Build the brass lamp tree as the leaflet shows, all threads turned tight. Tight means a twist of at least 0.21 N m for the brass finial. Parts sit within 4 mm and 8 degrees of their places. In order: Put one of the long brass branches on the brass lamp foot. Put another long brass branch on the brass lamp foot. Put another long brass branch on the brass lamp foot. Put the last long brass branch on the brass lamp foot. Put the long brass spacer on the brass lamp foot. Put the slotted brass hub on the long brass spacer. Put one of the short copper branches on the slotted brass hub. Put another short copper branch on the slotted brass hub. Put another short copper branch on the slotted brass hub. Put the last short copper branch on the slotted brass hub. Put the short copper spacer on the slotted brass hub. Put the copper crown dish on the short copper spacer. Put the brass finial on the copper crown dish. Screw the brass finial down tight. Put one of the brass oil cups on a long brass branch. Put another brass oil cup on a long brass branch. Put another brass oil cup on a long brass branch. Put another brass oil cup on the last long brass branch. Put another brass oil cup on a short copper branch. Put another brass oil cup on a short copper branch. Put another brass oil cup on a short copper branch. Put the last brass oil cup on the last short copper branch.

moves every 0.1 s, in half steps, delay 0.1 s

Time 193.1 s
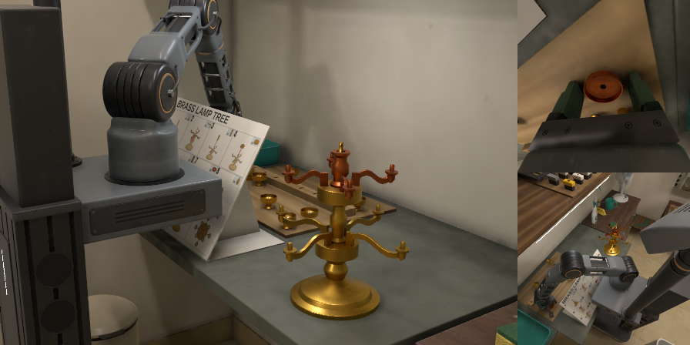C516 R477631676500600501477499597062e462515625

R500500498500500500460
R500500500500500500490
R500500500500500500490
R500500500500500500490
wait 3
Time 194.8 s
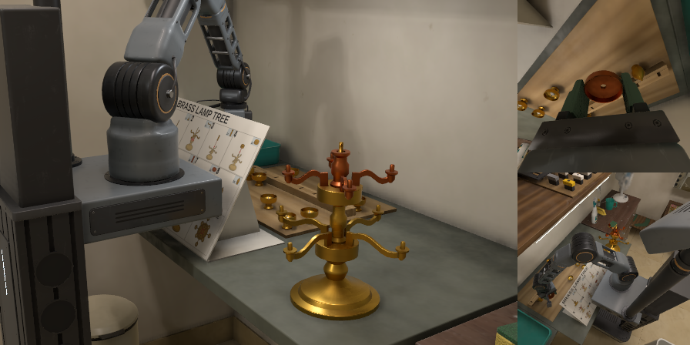C516 R485602664500600501495499600052e463494610

R554420399500530500500
R555426393498532500500
R553434389498532500500
R554440387498534500500
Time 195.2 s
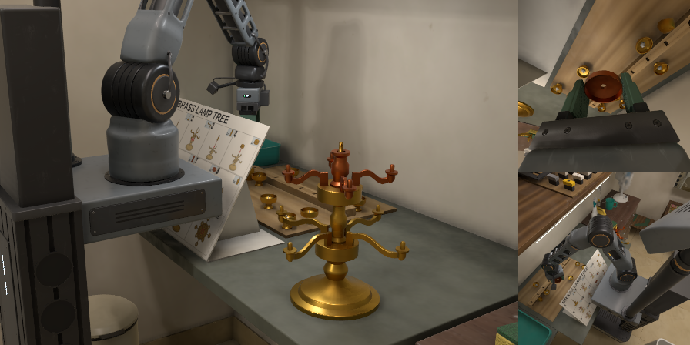C516 R498584640501600501520499598052e462479586

R552444385498534500500
R551448380498534500500
R547450376498536500500
R544454373498536500500
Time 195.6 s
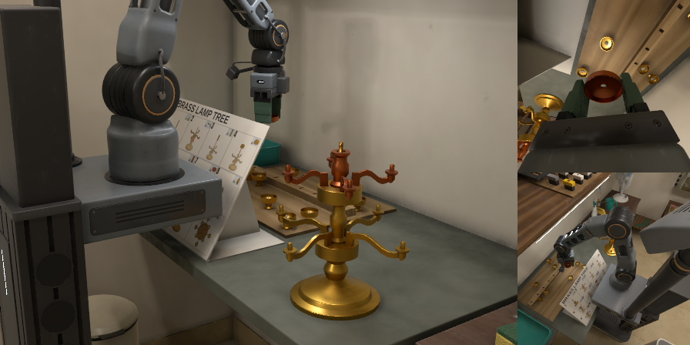C516 R508573616501600501543498590052e457473570

R542458373498536500500
R540460373498536500500
R538462372498536500500
R536466370498536500500
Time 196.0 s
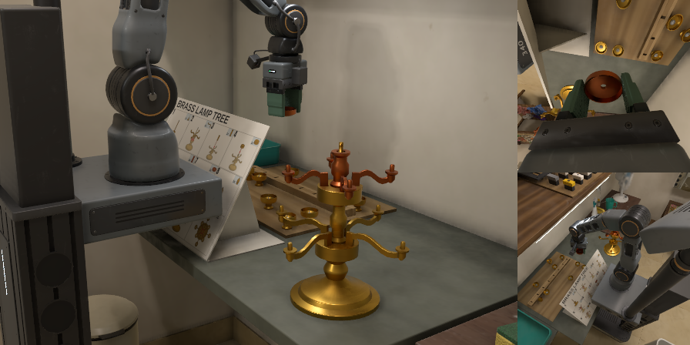C516 R516565589501600501565499576052e449471560

R533468367498536500500
R531470365498536500500
R529472365498534500500
R527474365498534500500
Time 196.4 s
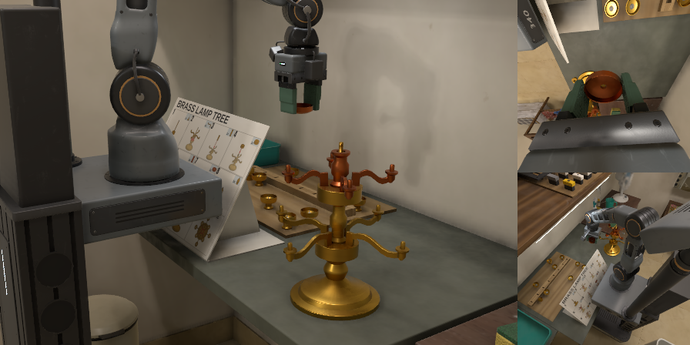C516 R522558562501600501582499558052e446470557

R523478362498534500500
R519480361498534502500
R515484361498532502500
R513486360498532500500
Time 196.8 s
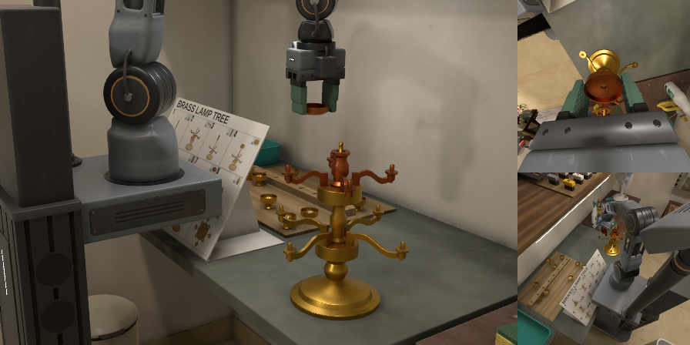C516 R526554534501600500593499537052e451471554

R511492360498532500500
R509496364498530500500
R507506376498528500500
R506514396498524500500
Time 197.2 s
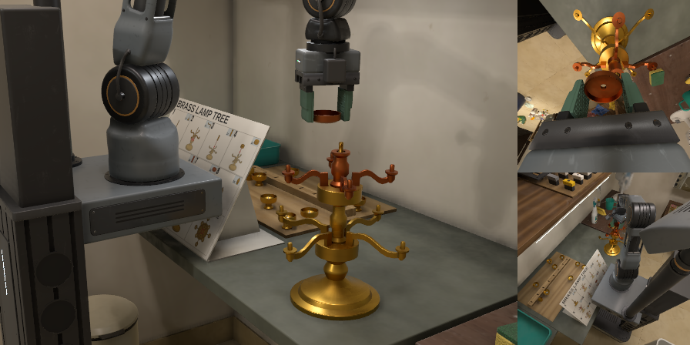C516 R528553506501600500599499516052e460473547

R505522438498518500500
R508524477498512500500
R507516497500508500500
R504508501
